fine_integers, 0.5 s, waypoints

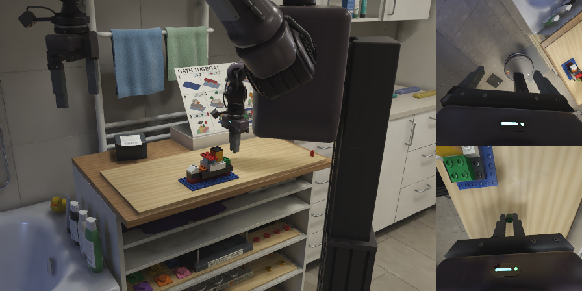R 265 -484 75, 0 0 -100, 72 -69 0, 14. L 470 208 424, 0 0 -100, 0 -100 0, 110. Base. Camera 29 937 618, 19 -92 -35, -98 -21 1
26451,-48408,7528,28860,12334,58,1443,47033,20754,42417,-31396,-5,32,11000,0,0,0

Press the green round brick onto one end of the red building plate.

30519,-41002,15428,28884,12331,1,0,47033,20803,42405,-31404,-5,22,11000,-4,3,2
